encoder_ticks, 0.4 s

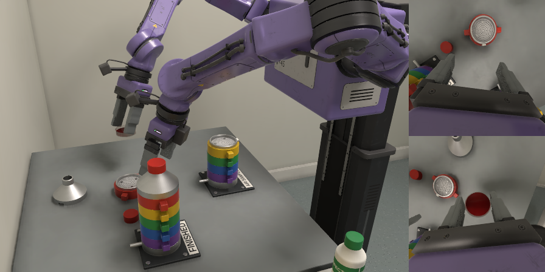R joints 122 25 47 101 85 49 33, 570 -84 926, 37 16 -92, 40 -92 0, 53. L joints 120 33 49 108 85 52 13, 519 95 904, 25 -20 -95, -65 -76 -1, 88. Torso joints 730. Base. Camera 654 843 1331, -28 -86 -43, -95 31 0
3438,2336,2579,3196,3014,2605,2425,53,3409,2423,2603,3279,3016,2638,2201,88,730,0,0,2048

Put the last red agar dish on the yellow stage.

3504,2303,2639,3362,2980,2610,2503,51,3333,2405,2656,3166,3127,2665,1829,88,730,0,0,2048
